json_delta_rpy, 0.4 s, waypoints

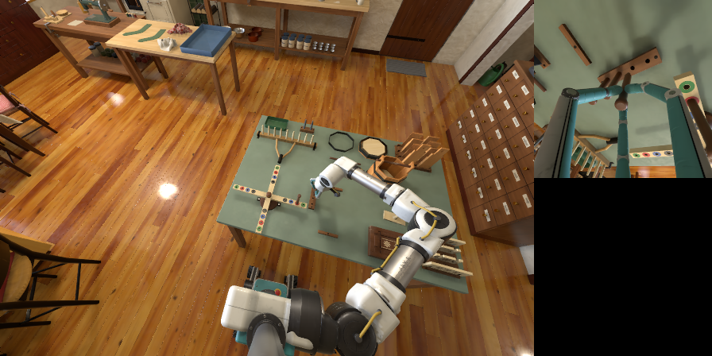R 615 -160 929, 28 2 -96, -42 90 -11, 8, tips 0 -8 198, 9 5 199, -12 7 199. Base. Camera 57 6 1910, 50 11 -86, 20 -98 0

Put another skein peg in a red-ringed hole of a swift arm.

{"arm": {"position": {"x": 18.9, "y": 50.7, "z": 70.7}, "rotation": {"roll": -0.1, "pitch": 1.4, "yaw": 6.1}, "grip": 0.03, "thumb": {"thumb_x": 0.0, "thumb_y": 14.4, "thumb_z": -5.5}, "index": {"index_x": -19.0, "index_y": -8.0, "index_z": -8.0}, "middle": {"middle_x": 20.5, "middle_y": -12.1, "middle_z": -9.3}}}
